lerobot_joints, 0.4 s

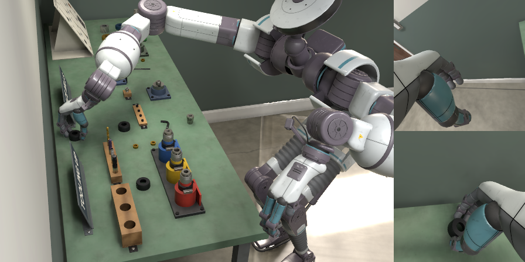R joints 138 42 -111 89 -117 87 -74, 889 -316 841, 0 0 -100, 55 -84 0, 40, tips 21 27 153, 34 87 155, 9 88 155. L joints 142 86 -84 114 73 -83 44, 660 530 1035, 0 1 -100, -95 -31 0, 62, tips 21 -17 154, 34 -99 155, 9 -99 155. Torso joints 276. Camera 1293 1104 1851, -45 -69 -57, -85 53 4
{"right_j1.pos": 138.4, "right_j2.pos": 41.9, "right_j3.pos": -110.6, "right_j4.pos": 88.7, "right_j5.pos": -116.9, "right_j6.pos": 86.9, "right_j7.pos": -73.9, "right_grip.pos": 34, "right_thumb_x.pos": 21.5, "right_thumb_y.pos": 26.8, "right_thumb_z.pos": 153.2, "right_index_x.pos": 34.2, "right_index_y.pos": 86.7, "right_index_z.pos": 154.7, "right_middle_x.pos": 9.2, "right_middle_y.pos": 87.9, "right_middle_z.pos": 154.6, "left_j1.pos": 142.0, "left_j2.pos": 85.9, "left_j3.pos": -83.9, "left_j4.pos": 113.5, "left_j5.pos": 73.5, "left_j6.pos": -83.3, "left_j7.pos": 44.0, "left_grip.pos": 52, "left_thumb_x.pos": 21.0, "left_thumb_y.pos": -16.6, "left_thumb_z.pos": 153.6, "left_index_x.pos": 33.6, "left_index_y.pos": -98.7, "left_index_z.pos": 155.0, "left_middle_x.pos": 8.7, "left_middle_y.pos": -98.8, "left_middle_z.pos": 154.8, "t1.pos": 275.5}

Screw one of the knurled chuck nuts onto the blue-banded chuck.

{"right_j1.pos": 138.4, "right_j2.pos": 41.9, "right_j3.pos": -110.5, "right_j4.pos": 88.7, "right_j5.pos": -116.9, "right_j6.pos": 86.9, "right_j7.pos": -73.9, "right_grip.pos": 19, "right_thumb_x.pos": 22.3, "right_thumb_y.pos": 38.0, "right_thumb_z.pos": 151.3, "right_index_x.pos": 33.1, "right_index_y.pos": 81.2, "right_index_z.pos": 153.9, "right_middle_x.pos": 8.7, "right_middle_y.pos": 82.5, "right_middle_z.pos": 153.5, "left_j1.pos": 142.0, "left_j2.pos": 85.9, "left_j3.pos": -83.9, "left_j4.pos": 113.5, "left_j5.pos": 73.4, "left_j6.pos": -83.3, "left_j7.pos": 44.0, "left_grip.pos": 52, "left_thumb_x.pos": 21.2, "left_thumb_y.pos": -15.7, "left_thumb_z.pos": 153.8, "left_index_x.pos": 33.6, "left_index_y.pos": -99.0, "left_index_z.pos": 155.0, "left_middle_x.pos": 8.7, "left_middle_y.pos": -98.8, "left_middle_z.pos": 154.8, "t1.pos": 275.5}
